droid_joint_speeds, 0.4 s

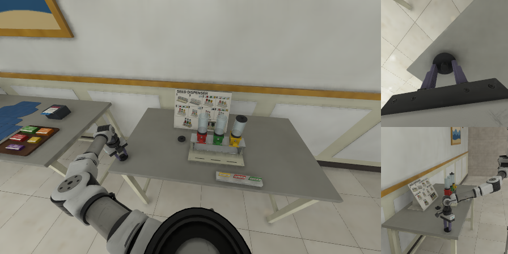R joints -78 80 100 56 93 76 141, 658 499 27, 0 0 -100, 87 -50 0, 36. Torso joints 675. Base. Head 7 44. Camera 252 10 722, 72 9 -69, 12 -99 0

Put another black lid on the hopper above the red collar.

[0.00, 0.00, 0.01, 0.00, 0.01, -0.01, -0.01, 0.92, 0.000, 0.000, 0.000, 0.000, 0.00, 0.00]
